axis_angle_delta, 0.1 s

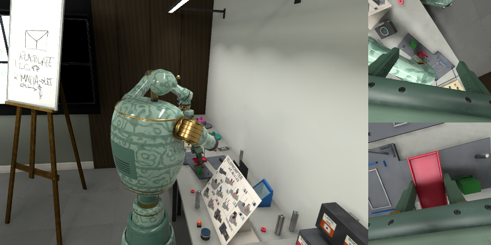R 517 13 76, 22 -14 -97, -52 -86 0, 49. L 346 35 377, 0 0 -100, 0 100 0, 110. Base. Camera -738 -838 919, 73 59 -35, 64 -77 4

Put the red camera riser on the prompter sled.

right position: 0.0 0.1 -0.9; rotation: 0.29 -0.42 0.86 0.6; gripper: 3.9
left position: 0.0 0.0 0.0
base: 0.0 0.0 0.0
